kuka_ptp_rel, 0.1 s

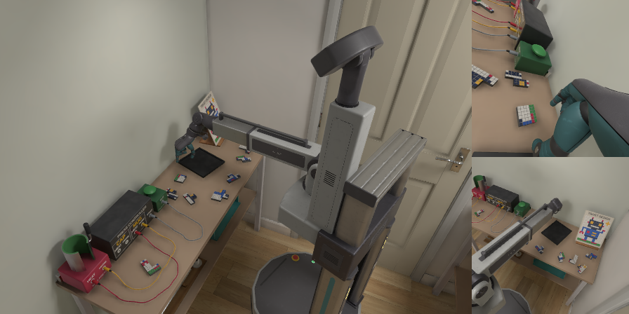R joints -8 87 183 34 -71 -68, 729 203 121, 0 -1 -100, 34 94 -1, 40, tips 15 7 122, 15 88 122, 6 37 86, -9 31 78, -19 33 70. Torso joints 703. Base. Camera -411 1045 1227, 53 -58 -62, -73 -68 1

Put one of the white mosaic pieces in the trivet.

PTP_REL {A1 -0.40, A2 -0.73, A3 14.3, A4 0.73, A5 -3.18, A6 -5.50}
GRIP(41.5)
